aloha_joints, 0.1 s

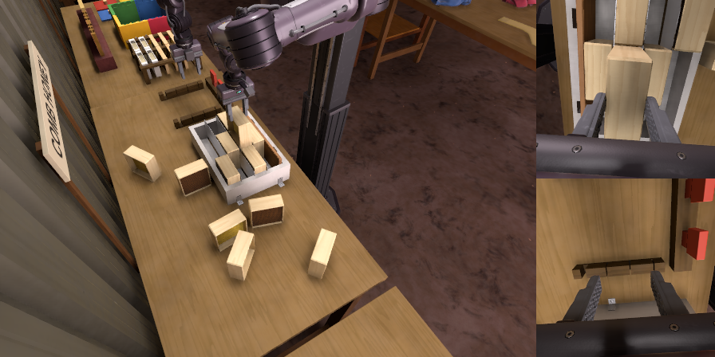R joints 85 88 -123 118 -55 -17 31, 290 -383 196, 0 0 -100, -99 11 0, 57. L joints 85 3 -115 109 -67 -13 98, 285 -30 222, 0 0 -100, 99 -11 0, 45. Torso joints 930. Base. Camera 683 703 908, -37 -51 -78, -82 58 1
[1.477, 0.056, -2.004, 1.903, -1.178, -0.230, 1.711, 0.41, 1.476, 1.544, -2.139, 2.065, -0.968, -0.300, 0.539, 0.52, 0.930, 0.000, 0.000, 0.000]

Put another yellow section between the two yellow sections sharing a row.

[1.439, 0.047, -2.037, 1.861, -1.145, -0.260, 1.679, 0.32, 1.476, 1.545, -2.139, 2.065, -0.968, -0.299, 0.539, 0.52, 0.930, 0.000, 0.000, 0.000]
